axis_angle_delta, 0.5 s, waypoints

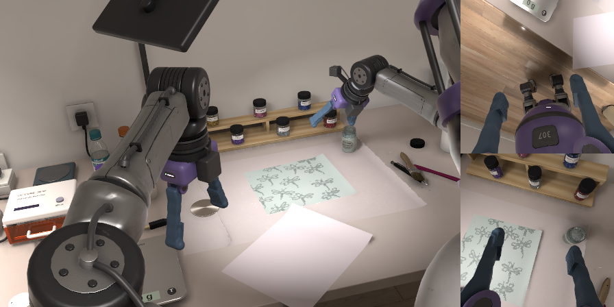R 557 -743 889, 54 -22 -81, -61 -77 -19, 100. L 477 -49 1049, 0 0 -100, 0 -100 0, 100. Camera 46 442 1519, 51 -71 -49, -83 -55 -9

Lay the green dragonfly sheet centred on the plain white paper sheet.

right position: 3.6 -0.6 -8.1; rotation: -0.73 0.61 -0.29 9.4
left position: 0.0 0.0 0.0; rotation: 0.20 0.96 -0.20 0.1
